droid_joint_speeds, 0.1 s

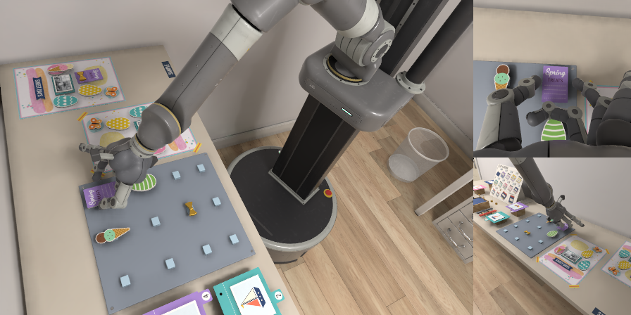R joints 10 50 -4 96 63 -3 36, 769 -192 867, 54 -22 -81, -35 -94 1, 60, tips 0 -33 176, 30 126 155, 0 50 178, -30 -25 119. Torso joints 789. Camera 916 242 1631, -52 -31 -80, -69 70 18

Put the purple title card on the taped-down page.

[0.17, 0.10, 0.22, -0.04, -0.08, -0.16, 0.05, 0.60, 0.000, 0.000, 0.000, 0.000, 0.000, 0.000, 0.000, 0.000, 0.000, 0.000, 0.000, 0.000, 0.000]
